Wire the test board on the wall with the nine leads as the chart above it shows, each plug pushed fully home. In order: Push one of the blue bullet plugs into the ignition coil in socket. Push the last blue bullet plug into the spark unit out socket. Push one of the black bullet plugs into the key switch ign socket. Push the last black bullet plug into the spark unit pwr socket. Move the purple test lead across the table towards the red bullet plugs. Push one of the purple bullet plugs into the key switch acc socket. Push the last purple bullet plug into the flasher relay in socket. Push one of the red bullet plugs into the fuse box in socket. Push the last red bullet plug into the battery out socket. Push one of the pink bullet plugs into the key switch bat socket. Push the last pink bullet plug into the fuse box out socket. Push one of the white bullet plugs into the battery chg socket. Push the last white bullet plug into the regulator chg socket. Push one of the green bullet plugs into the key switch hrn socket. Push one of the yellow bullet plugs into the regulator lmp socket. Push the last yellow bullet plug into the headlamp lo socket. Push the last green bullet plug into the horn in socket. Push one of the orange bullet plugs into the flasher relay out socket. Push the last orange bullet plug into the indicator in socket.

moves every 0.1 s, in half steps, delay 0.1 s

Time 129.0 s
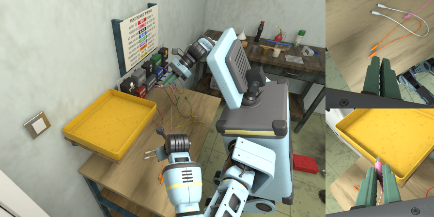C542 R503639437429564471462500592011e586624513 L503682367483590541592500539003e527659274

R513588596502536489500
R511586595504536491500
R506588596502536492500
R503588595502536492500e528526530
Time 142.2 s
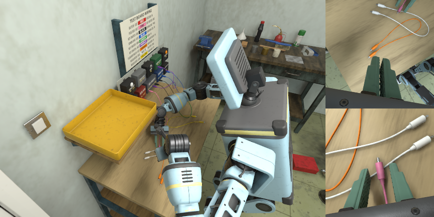C542 R497744425502579439400500497031e562686495 L503682367482590540592500539003e527659274

hold
hold
hold
hold
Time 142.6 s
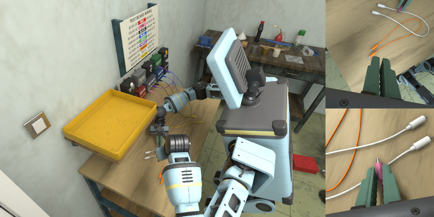C542 R497744425502579438400500497010e563686495 L503682367482590540592500539003e527659274

R495500503
R492500505
R489500505
R489500505500500500510
R492500503500500500508
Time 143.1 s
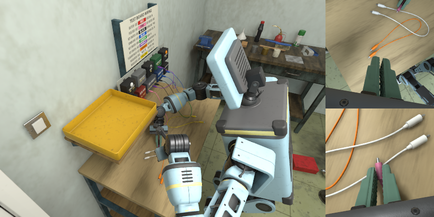C542 R495744426502579439400500497010e562686494 L503682367482590540592500539003e527659274

hold
hold
hold
hold
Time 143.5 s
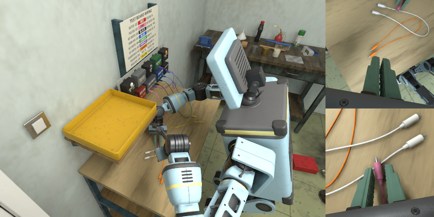C542 R494744426502579438400500497018e562686493 L503682367482590540592500539003e527659274

R502504499500502500500
R503508498500502500482
R503508498
R502502499
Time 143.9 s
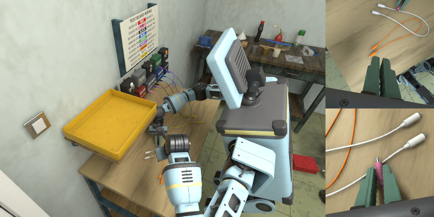C542 R495745426501579438400500498011e562686494 L503682367482590540592500539003e527659274

hold
R500498500
R500476500
R501448502500502500500
